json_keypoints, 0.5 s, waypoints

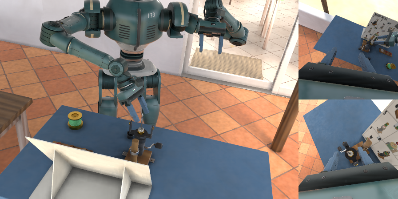R 560 -43 232, 39 42 -82, 73 -69 -1, 59. L 399 267 435, 69 -18 -70, -25 -97 -1, 68. Base. Camera 1524 -261 970, -81 20 -56, 19 98 9
{"right": {"points": [513.2, -93.2, 330.7, 530.9, -15.8, 232.4, 588.3, -69.9, 231.8]}, "left": {"points": [315.4, 288.4, 519.1, 387.4, 224.4, 435.0, 409.7, 309.9, 435.4]}, "base": [0.0, 0.0, 0.000]}

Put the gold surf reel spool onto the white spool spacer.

{"right": {"points": [441.5, -162.6, 325.5, 456.1, -77.1, 226.0, 526.5, -161.5, 224.6]}, "left": {"points": [315.3, 288.2, 519.1, 387.3, 224.3, 435.0, 409.6, 309.8, 435.5]}, "base": [0.0, 0.1, 0.000]}
